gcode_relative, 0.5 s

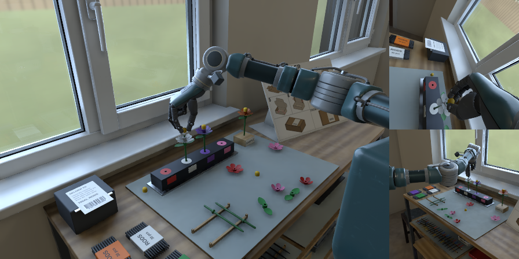R 669 64 974, 0 0 -100, 34 94 0, 7, tips 15 34 125, 24 57 126, 6 57 125, -10 41 61, -22 40 55. Base. Camera -43 375 1329, 82 -40 -42, -45 -89 -3

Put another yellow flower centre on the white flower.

G91 G1 X0.8 Y1.4 Z-0.3 A0.0 B0.0 C0.0 S0.0
